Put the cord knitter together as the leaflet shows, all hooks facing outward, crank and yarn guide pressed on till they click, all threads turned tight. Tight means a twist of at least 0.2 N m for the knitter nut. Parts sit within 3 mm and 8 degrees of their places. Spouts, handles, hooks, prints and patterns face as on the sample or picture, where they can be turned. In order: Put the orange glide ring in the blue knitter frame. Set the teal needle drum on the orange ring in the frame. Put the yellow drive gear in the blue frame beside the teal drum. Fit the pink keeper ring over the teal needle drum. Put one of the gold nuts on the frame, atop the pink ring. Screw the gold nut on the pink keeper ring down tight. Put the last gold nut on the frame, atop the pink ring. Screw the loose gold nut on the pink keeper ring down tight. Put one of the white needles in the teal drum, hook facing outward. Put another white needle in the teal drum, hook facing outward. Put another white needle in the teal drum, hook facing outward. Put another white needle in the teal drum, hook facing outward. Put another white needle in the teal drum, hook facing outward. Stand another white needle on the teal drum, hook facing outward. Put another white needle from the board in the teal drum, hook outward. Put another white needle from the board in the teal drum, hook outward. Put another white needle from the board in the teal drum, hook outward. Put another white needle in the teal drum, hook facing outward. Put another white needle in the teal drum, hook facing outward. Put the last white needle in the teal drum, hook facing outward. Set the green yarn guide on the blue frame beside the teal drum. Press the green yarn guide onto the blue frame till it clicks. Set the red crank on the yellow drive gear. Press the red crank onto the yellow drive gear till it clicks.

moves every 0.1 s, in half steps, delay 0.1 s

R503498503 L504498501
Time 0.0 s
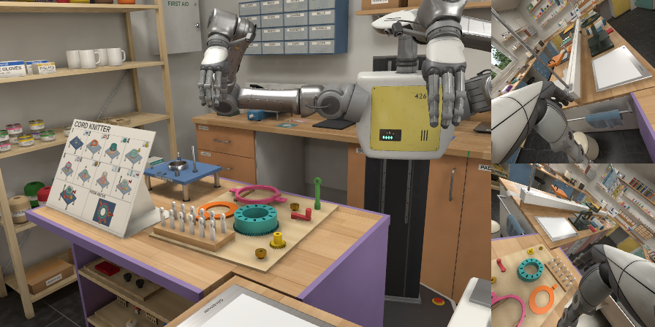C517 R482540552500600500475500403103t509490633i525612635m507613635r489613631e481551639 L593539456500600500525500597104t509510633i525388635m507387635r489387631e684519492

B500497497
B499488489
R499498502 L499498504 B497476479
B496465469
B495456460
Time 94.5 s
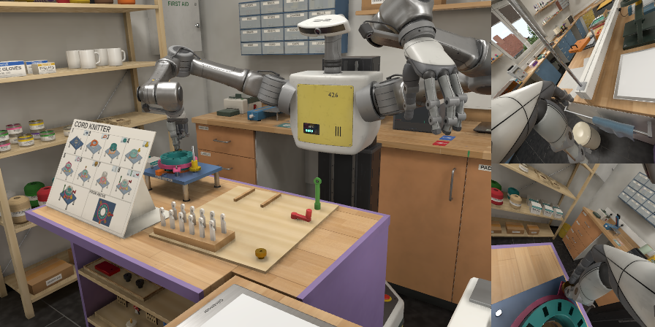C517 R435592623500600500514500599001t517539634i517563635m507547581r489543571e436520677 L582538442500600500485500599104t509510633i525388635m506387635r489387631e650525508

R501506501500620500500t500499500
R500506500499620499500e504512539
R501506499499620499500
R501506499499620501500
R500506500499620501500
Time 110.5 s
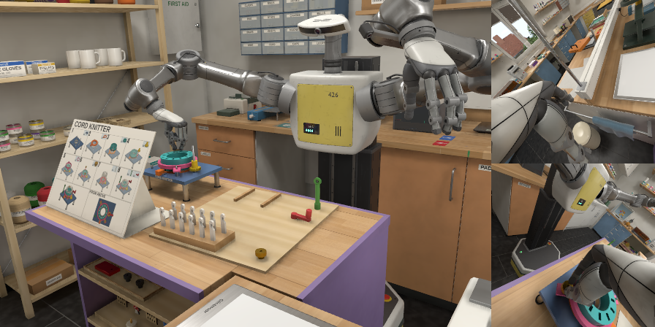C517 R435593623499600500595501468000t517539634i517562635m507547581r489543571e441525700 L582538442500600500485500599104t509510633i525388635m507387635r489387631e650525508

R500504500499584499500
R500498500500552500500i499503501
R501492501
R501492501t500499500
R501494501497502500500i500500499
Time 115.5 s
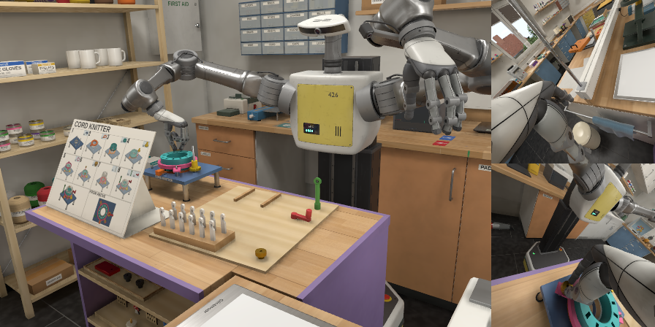C517 R435593622499600500599501490000t516538635i517562635m507547580r489543571e439525695 L582538442500600500485500599104t509510633i525388635m507387635r489387631e650525508

R499506501499604499500
R500504503499586499500i499502501
R501498501499552499500
R501492501499520499500
R501492501i499502500
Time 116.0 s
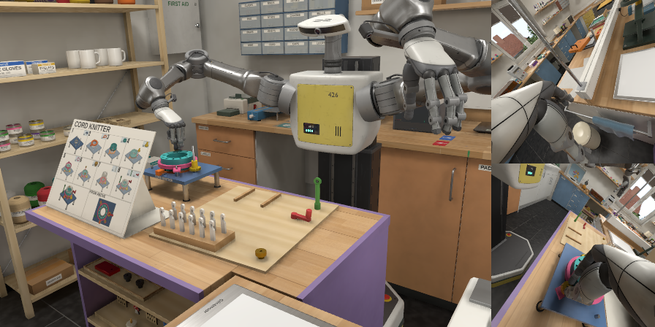C517 R435593622500600500568500426001t516538635i517562636m507547580r489543571e449526714 L582538442500600500485500599104t509510633i525388635m507387635r489387631e649525508

hold
Ri500500499
hold
R501498501500496500500
R501498501500476500500
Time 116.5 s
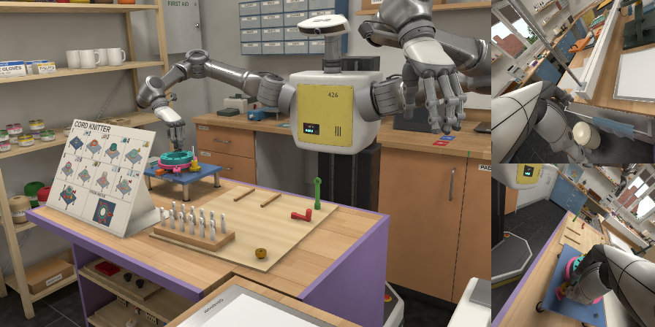C517 R435592623500600500567500426001t516538635i517563635m507547581r489543571e449525715 L582538442500600500485500599104t509510633i525388635m506387635r489387631e649525508

R503498500500450500500
R501500499499420501500
R500500500501396501500e454494406
R501500501501384501500
R503496500501382501500
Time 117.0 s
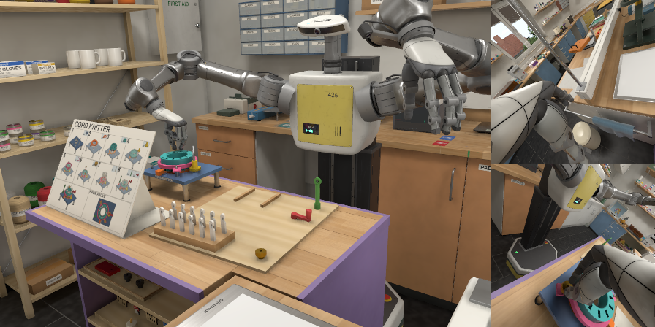C517 R435592623500600499599500484001t516538635i517563635m507547581r489544571e442525702 L581538442501600500485500599104t509510633i525388635m507387635r489387631e649525508

R504498501503382500500
R503498503503382500500e480490416
R501498501501382501500
R501496501501382501500
R501498501501382501500
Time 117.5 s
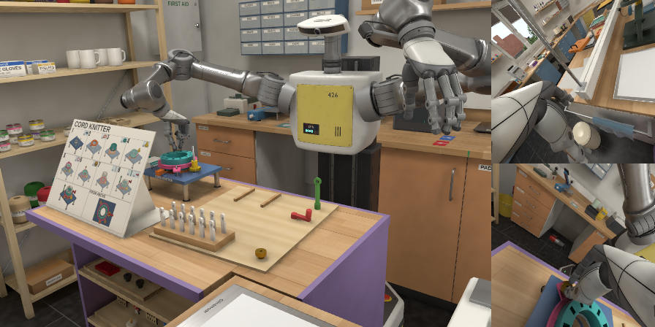C517 R435592623501600498559501580001t516538635i517563635m507547581r489544571e436523682 L582538442500600500485500599104t509510633i525388635m507387635r489387631e650525508

R501498501501382501500e502482474
R501498501501382501500
R501496501500382503500
R500498503500382503500
R502498504500382503500e516488553
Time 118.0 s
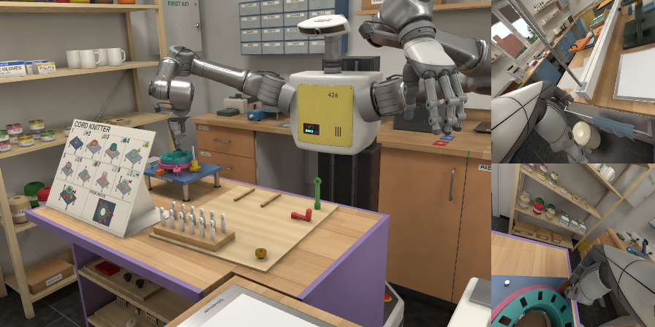C517 R435592623501600500455501589001t516538635i517563635m507547581r489544571e437519680 L582539442500600500485500599104t509510633i525388635m507387635r489387631e650525508

R502498504499382501500
R500498503500382500500
R500498503500384500500
R503498503497390500500
R503502503496418502500
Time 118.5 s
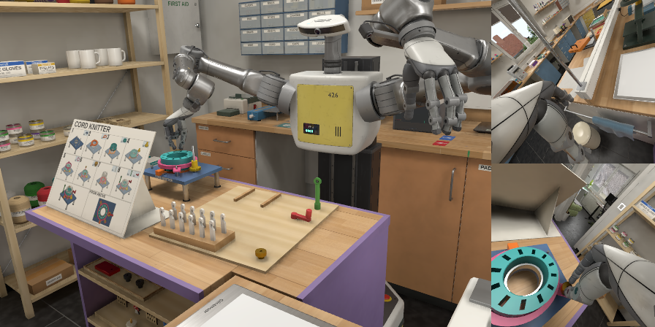C517 R435592623501600502400501502001t516538635i517563635m507547581r489544571e444520702 L582538442500600500485500599104t509510633i525388635m507387635r489387631e650525508

R500504503496450502500
R500508500497486500500
R500508500499516499500
R503506500499556499500i500500501
R503506500500590500500e449474393
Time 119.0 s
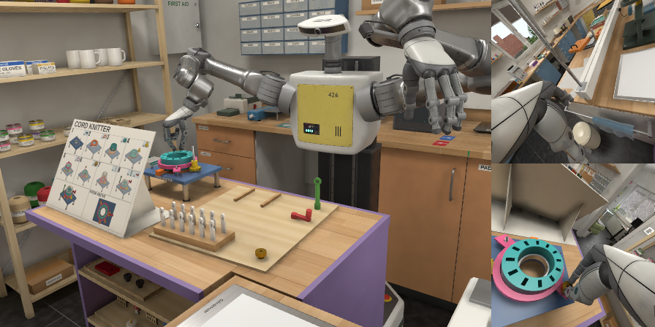C517 R435593623501600500402501482001t516538635i517563635m507547581r489544571e449523714 L582538442500600500485500599104t509510633i525388635m506387635r489387631e649525508

R500506500500610500500t500500499
R500508500503618500500
R503506503503620500500
R503506503503620500500e475502409
R503506503501620499500i499502500
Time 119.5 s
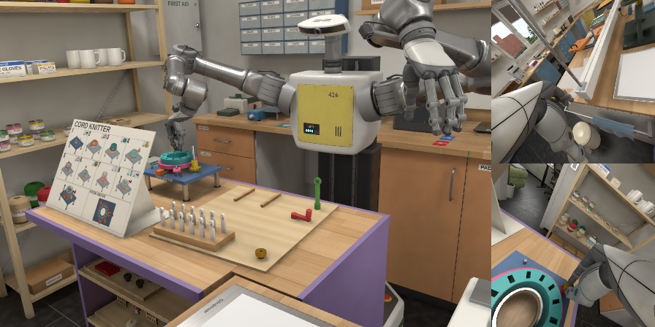C517 R435593623500600499434501575000t517538634i517562636m507547581r489543571e438519687 L582539442500600500485500599104t509510633i525388635m506387635r489387631e649525508

R503506503500618500500
R501506501500618500500t500500501
R501506501501620499500e493516490
R501506501501620499500
R503506500500620500500
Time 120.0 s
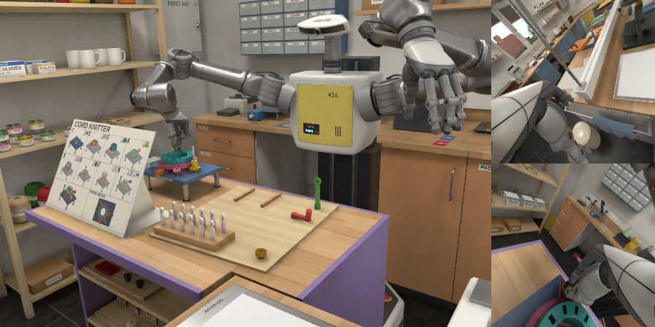C517 R435593623500600500536500593001t517538635i517563635m507547581r489543571e435522678 L582538442500600500485500599104t509510633i525388635m507387635r489387631e650525508

R501506501499620501500
R501506501497620500500
R500506500499620499500e517506570
R499506501499620499500i500501501
R499506501497620500500
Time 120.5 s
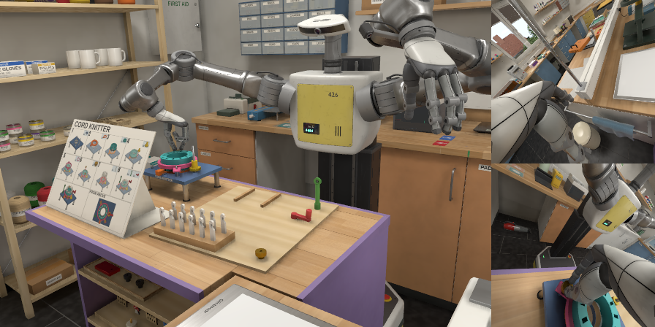C517 R435593622499600500599501511000t517539635i517563635m507547581r489544571e438525691 L582538442500600500485500599104t509510633i525388635m507387635r489387631e650525508

R500506503497616500500t500499500
R499506501499604499500
R499504501499586499500t500499499i499502500
R499498501499552499500
R500492500499520501500
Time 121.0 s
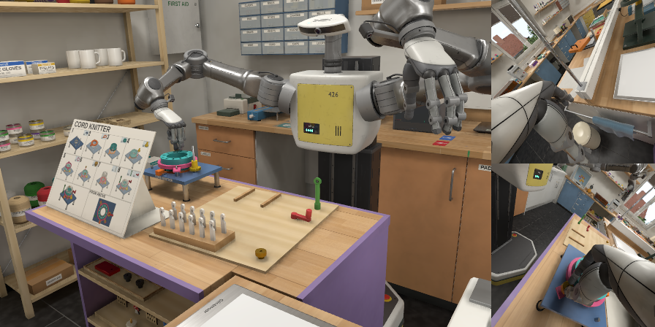C517 R435593623500600501570501428000t517538634i517562635m507547581r489544571e448525713 L582538442500600500485500599104t509510633i525388635m507387635r489387631e649525508

hold
R503494503t500500501
Ri500499500
hold
R503498500499498499500t500498500i500502500
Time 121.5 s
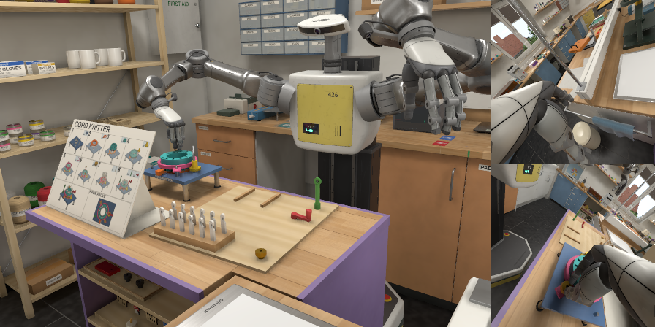C517 R435592623499600500567501425001t516538635i517563636m507547581r489544571e449525715 L582538442500600500485500599104t509510633i525388635m506387635r489387631e650525508

R501498499499484499500t499495500i499506500
R501498501500466500500t499492500i499509500
R501498501503436500500t498490500i499510500
R501498501503408500500e454498414
R503498500501392499500i500504500
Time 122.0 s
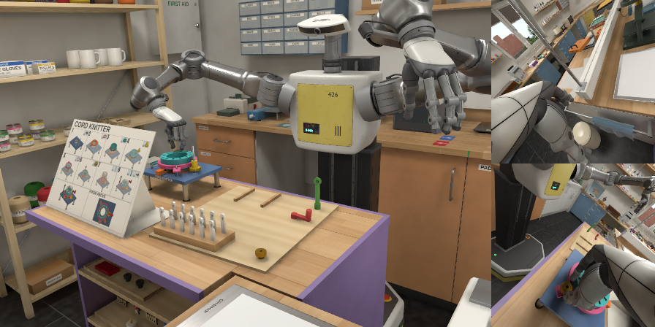C517 R435592623500600500589500454015t515528635i516572635m507548581r489544571e446525709 L582538442500600500485500599104t509510633i525388635m506387635r489387631e650525508

R503496500500386500500
R504498501503388500500
R504496501503396500500e477492419
R504496501503420500500
R501496501501448501500
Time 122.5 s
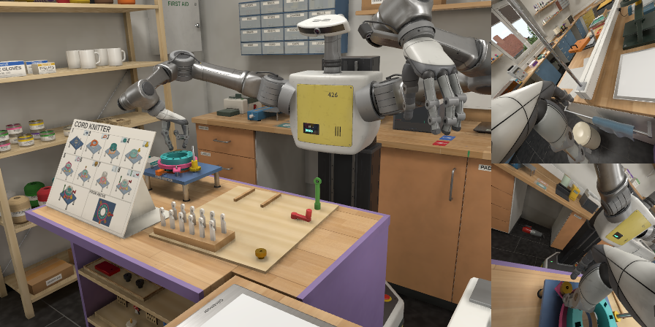C517 R435591623501600499587500548019t514526635i516575636m507547581r489544571e437525687 L582538442501600500485500599104t509510633i525388635m507387635r489387631e650525508

R501500501501476501500
hold
hold
R501498501500500500500
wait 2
R501502501
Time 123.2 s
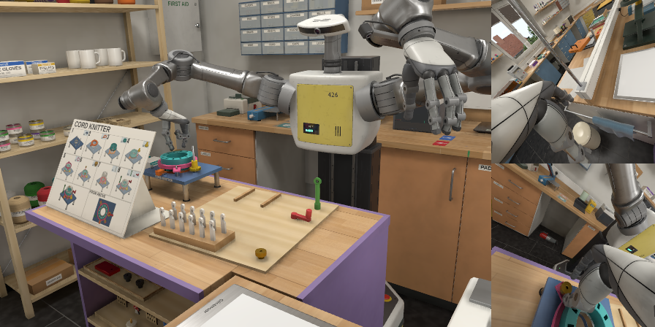C517 R435591623501600500578499562019t514526635i516575636m507547581r489544571e436524683 L582538442500600500485500599104t509510633i525388635m507387635r489387631e650525508

R500508503499498501500
R500514503
R503518503
R503516503
R501510501
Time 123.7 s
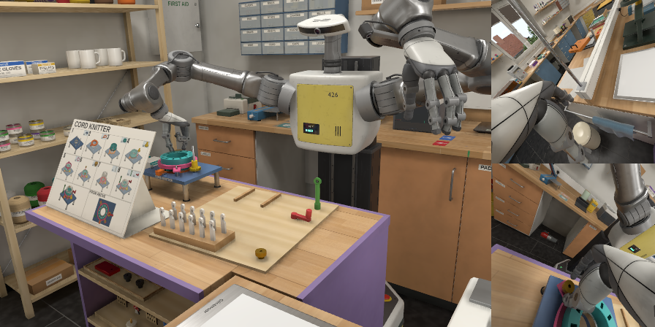C517 R435594623500600500578500563019t514526635i516575636m507547581r489544571e436525683 L582538442500600500485500599104t509510633i525388635m506387635r489387631e650525508

hold
hold
Rt501504500i500498500
Rt501507500i500495500
Ri500495500
Rt501506500i500495500
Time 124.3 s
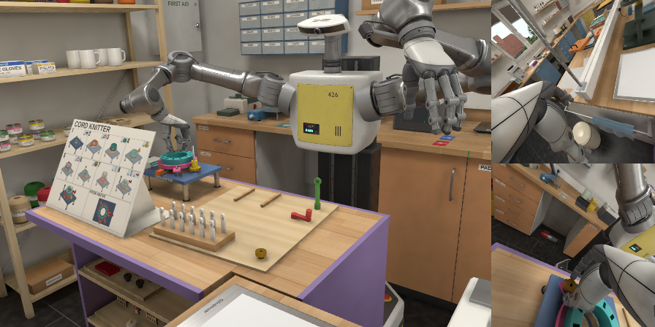C517 R435596623500600500578500563016t515528635i517573636m507547580r489544571e435525683 L582539442500600500485500599104t509510633i525388635m506387635r489387631e650525508

Rt501507500i500499500
Rt501508499
Rt501510497i501489497m500500499
Rt503528489i505471489m500500497r500500497
Rt506543478i509457477m500500496
